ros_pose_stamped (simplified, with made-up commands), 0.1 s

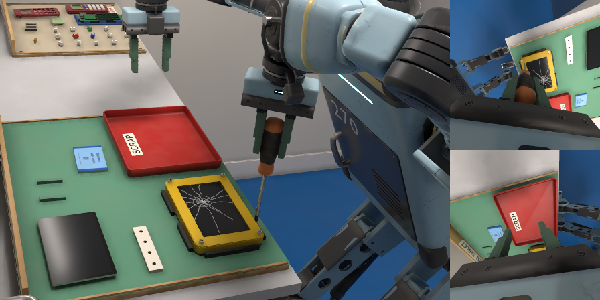R 418 -346 169, -1 13 -99, -100 0 1, 56. L 333 71 213, 2 3 -100, 86 -51 0, 29. Base. Camera 758 813 708, -36 -78 -52, -93 35 13
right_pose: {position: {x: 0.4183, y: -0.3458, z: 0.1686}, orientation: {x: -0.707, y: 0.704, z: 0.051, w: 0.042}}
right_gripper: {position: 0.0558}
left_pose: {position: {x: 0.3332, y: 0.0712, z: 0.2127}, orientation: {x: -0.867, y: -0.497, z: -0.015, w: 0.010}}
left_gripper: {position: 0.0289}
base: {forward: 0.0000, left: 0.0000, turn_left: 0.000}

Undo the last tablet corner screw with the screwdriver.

right_pose: {position: {x: 0.4206, y: -0.2907, z: 0.1744}, orientation: {x: -0.693, y: 0.689, z: 0.155, w: 0.143}}
left_pose: {position: {x: 0.3519, y: 0.0543, z: 0.2190}, orientation: {x: -0.905, y: -0.425, z: -0.016, w: 0.010}}
left_gripper: {position: 0.0000}
base: {forward: -0.0001, left: 0.0001, turn_left: 0.000}
